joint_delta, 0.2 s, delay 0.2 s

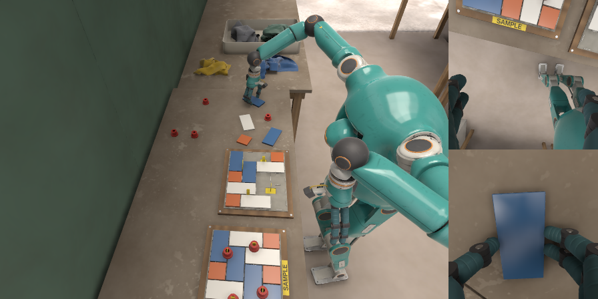R joints 56 100 -70 95 101 -63 -34, 377 -537 16, 1 1 -100, 74 67 1, 50, tips 0 -36 145, 12 31 146, -12 31 146. L joints 83 101 -43 121 -62 105 -43, 322 346 284, 0 0 -100, 0 -100 0, 126, tips 0 75 145, 12 -74 147, -12 -74 147. Torso joints 475. Base. Camera 600 754 995, -3 -69 -72, -99 9 -5

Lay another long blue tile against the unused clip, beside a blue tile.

R524529525535516460548485t500510499i500494499m500494499 L500501500500500500499500 B500500500
